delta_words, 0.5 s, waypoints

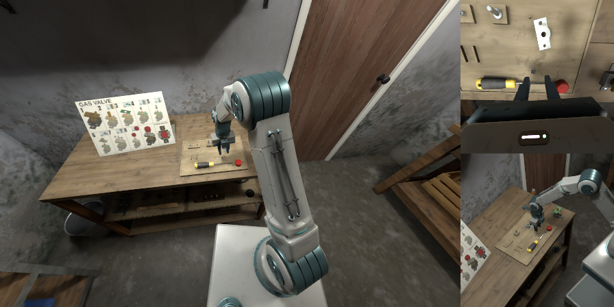R -33 614 530, 1 100 0, 97 -1 25, 30. Camera 691, 0 77 64, 100 0 0

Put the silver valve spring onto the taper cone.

R left 11 down 20 cw 7
